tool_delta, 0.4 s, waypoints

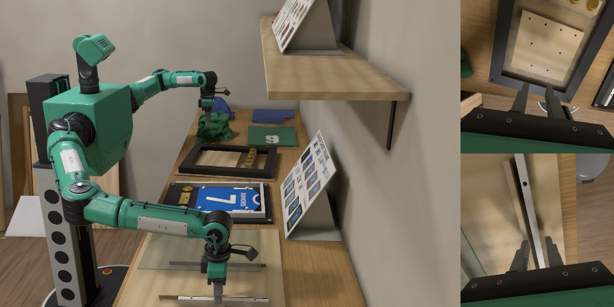R -37 790 984, -1 100 0, -5 0 -100, 30. L -108 630 2034, 0 100 -1, -5 -1 -100, 30. Base. Camera 831, 0 36 93, 100 1 0

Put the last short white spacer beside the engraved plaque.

R505500509500500500500 L500500500 B500500500
